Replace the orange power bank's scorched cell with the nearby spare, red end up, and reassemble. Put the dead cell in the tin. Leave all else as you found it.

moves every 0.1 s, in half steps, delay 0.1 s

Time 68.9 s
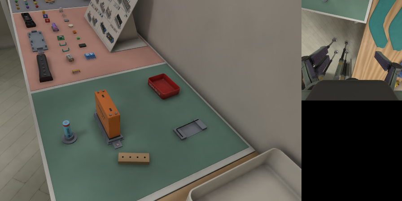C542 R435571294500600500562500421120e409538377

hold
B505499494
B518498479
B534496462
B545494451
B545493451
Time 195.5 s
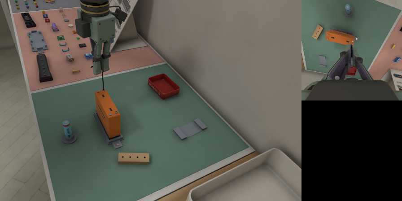C542 R473589381500600499424501565002e385539403

R506502499500384500500e506506504
R506502499500382500500e506498499
R507502501500382500500e506500499
R507502501500382500500e505494497
R506502504500384500500
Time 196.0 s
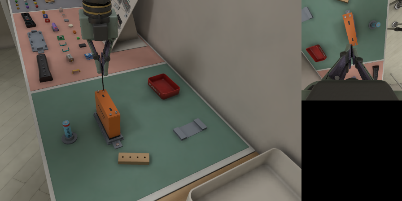C542 R474589381501600500407501464002e387539403

R504502505500390500500e499474489
R502502504500430500500
R501502502500474500500
hold
hold
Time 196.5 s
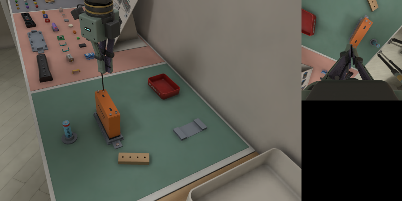C542 R475589381501600500447500415002e387535401

R500496500501514502500e504508503
R499488498501534502500
R499486498501568502500
R496486497501598502500
R497490493500612500500e512540516
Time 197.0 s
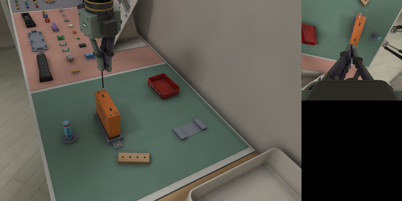C542 R475587381500600500420500440002e388537402

R497490490500614500500e512542516
R498494486500616500500e517538512
R500500482500616500500e510510502
R503502479500616500500e512506501
R505500473500616500500e513502500
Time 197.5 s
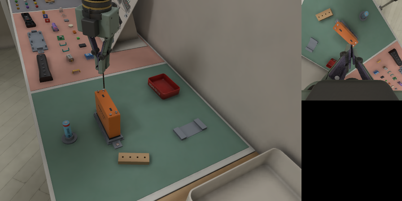C542 R474585378500600500409500541002e391545405

R507502472500614500500e515502499
R508500471500614500500e520504499
R509500469500614500500e519498498
R511502468500616500500e526506499
R514502469500616500500e522498496
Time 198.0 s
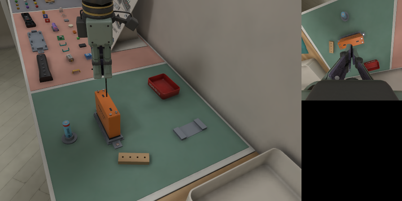C542 R477586370500600500491500600002e395546405

R514502469500614500500e525504497
R513500472500616500500e522494494
R514500473500616500500e525504497
R514500478500616500500e522494494
R513502481498614501500e520500495
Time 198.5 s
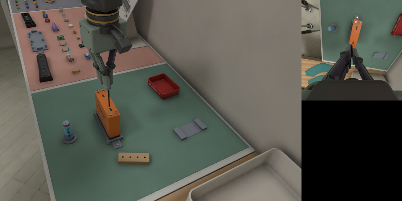C542 R480586362500600500583500556002e402546404

R511500486500616500500e518502496
R509500491499614498500e514504498
R508500494500616500500e510500497
R507500497500614500500e507496497
R505500497500614500500e507496497
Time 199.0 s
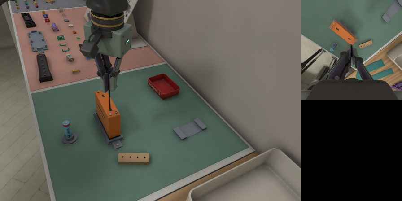C542 R483586359500600500589500454002e406546403

R503500496500608500500e505496497
R501502497500566500500
R501500497500524500500
hold
hold
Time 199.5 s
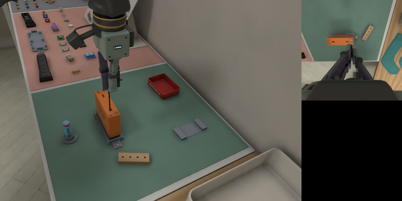C542 R484586358500600500545500411002e408546402

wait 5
R501506502
R501512502
R500514500
R500514500
R500512500
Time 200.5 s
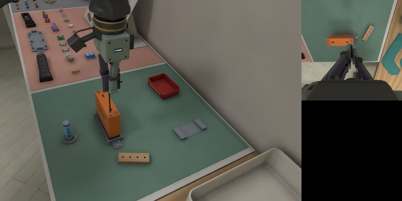C542 R484588358500600500545500411002e408547403

R500510500
hold
R500502500
hold
hold
R500502500500490500500
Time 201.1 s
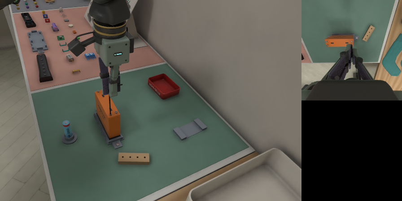C542 R484590359500600500545500411002e408548403

R499502503500472500500
R497502504500434500500
R495502504500400500500
R495502504500382500500e474450488
R493502503500378500500e480466492
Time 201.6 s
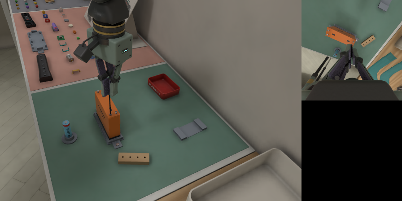C542 R483590359500600499586500448002e405544402

R494502501500378500500e487482495
R494502501500380500500e494500501
R495502498500380500500e494500501
R494502496500382500500e497506504
R496502495500382500500e496496500
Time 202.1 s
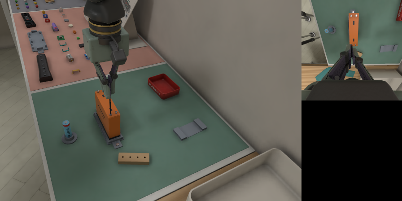C542 R481590359500600500583500555002e401539401

R497502495500382500500e497496499
R497502495500378500500e502500499
R499502494500382500500e502500499
R501502493500380500500e507506501
R503502492500378500500e508502498
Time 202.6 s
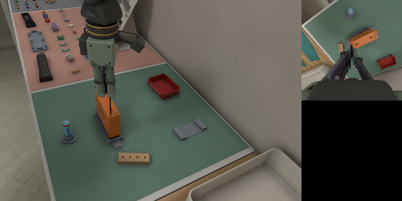C542 R480590358501600500488500599002e401538401

R504502494500382500500e508500498
R505502496500380500500e512512503
R507502497500378500500e510500497
R508502498500382500500e510500497
R507502501500382500500e507496497
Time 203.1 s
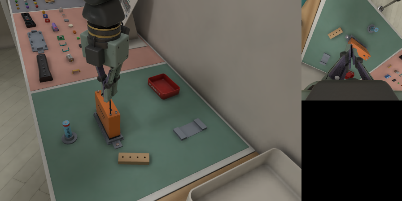C542 R482590356500600500406500533002e404539401

R507502501500380500500e508502498
R506502504500380500500
R506502504500390500500e496470487
R504502503500430500500
hold
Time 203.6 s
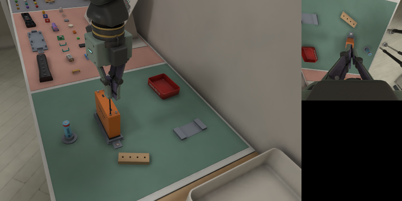C542 R483590356500600500424500435002e404536399

R501502502501496502500
hold
hold
R498496501502514499500
R497488499502534499500
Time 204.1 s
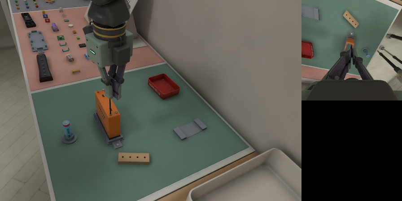C542 R484590357499600500427500432002e404534398

R495486498500568500500
R495486498500600500500
R495490498500612500500e515548517
R495490498500616500500
R495494503500618500500
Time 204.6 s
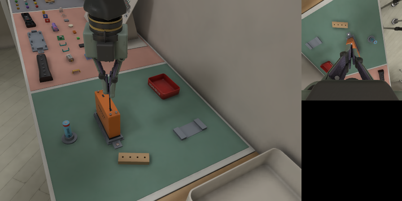C542 R482586356500600500400500503002e405541401

R495498503502616499500e500512504
R496500502502614499500e493492499
R495500504500618500500e493494499
R496500506500616500500e495506503
R499500507500616500500e497508504
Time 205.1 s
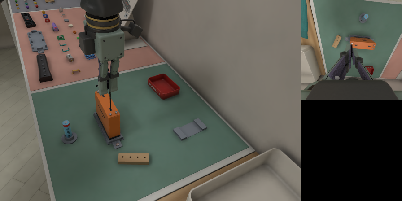C542 R481586357500600500456500590002e406546403

R501500506500616500500e496496500
R501500506500614500500e498500501
R503500505500616500500e498500501
R504500505500618500500e503504501
R504500505502618499500e501494497
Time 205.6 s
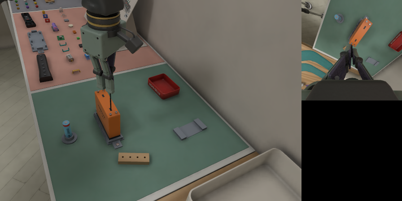C542 R481586359500600499559500581002e405546403

R504500505502616499500e504504500
R505500502500614500500e504498498
R506502499500618500500e508504498
R506500499500616500500e505496497
R506500499500618500500e511506499
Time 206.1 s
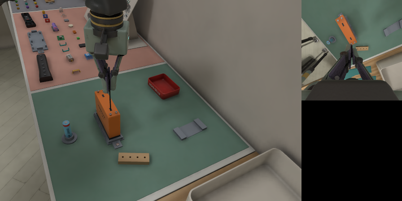C542 R483586359500600500599500486002e406546403

R505498497500616500500e507494497
R505500496500618500500e508502498
R502500495502616499500e505494496
R502502495500610500500e506504499
R501500497500570500500
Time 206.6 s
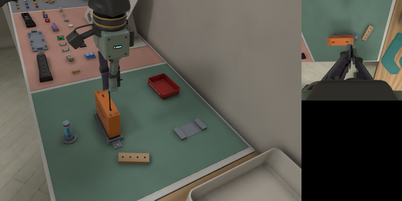C542 R484586358500600500534500406002e408546402

R502500499500524500500
R500500500
hold
R500500500500500500500
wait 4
R499504498
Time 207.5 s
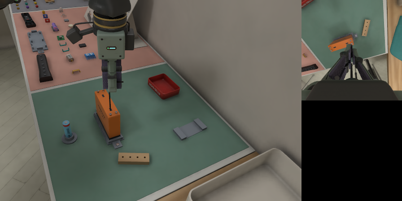C542 R484586358500600500515500401002e409547402

R499510498502500499500
R500514500
R500514500
R500512500
R500512500
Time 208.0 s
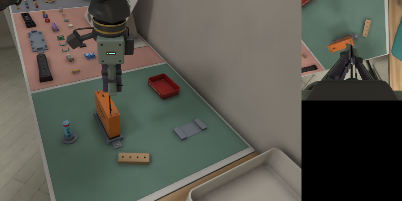C542 R484589358500600501515501401002e409548403

hold
hold
hold
R500502500500488500500
R498502501500472500500
R499502503500436500500
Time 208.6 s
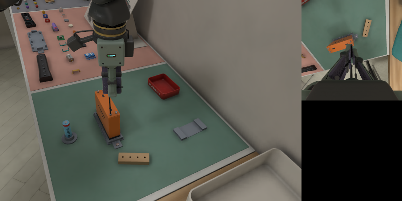C542 R484590358500600501518501402002e408549403

R498502505500402500500
R498502505500386500500
R496502506500384500500
R495502504500382500500e487480495
R495502503500384500500
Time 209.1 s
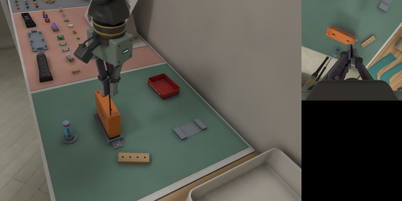C542 R483590359499600501586501449002e405540401

R494502501500382500500e494498501
R493502499500384500500e495504503
R495502498500382500500e495508504
R495502498500384500500e494498501
R496502495500386500500e496498500
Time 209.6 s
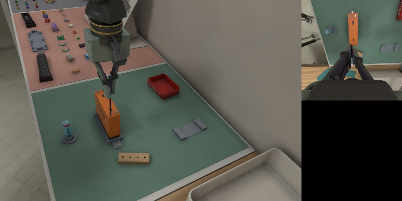C542 R482590359499600500585501553002e403539401

R497502495500386500500e499506503
R499502494500382500500e500500500
R499502494500384500500e501504502
R499502494500382500500e500500500
R502502495500386500500e503502501
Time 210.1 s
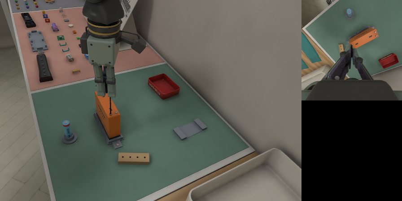C542 R481590358500600499494501600002e402539401

R504502494500386500500e504502500
R504502494500382500500e505498497
R505502496500384500500e508504498
R507502497500382500500e507498497
R508502498500384500500e509504500
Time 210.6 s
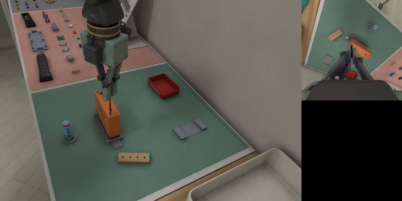C542 R481590356501600499409501541002e403539401

R507502501500382500500e505492496
R505502502500382500500e497476490
R506502504500392500500e500490496
R504502503500430500500
hold
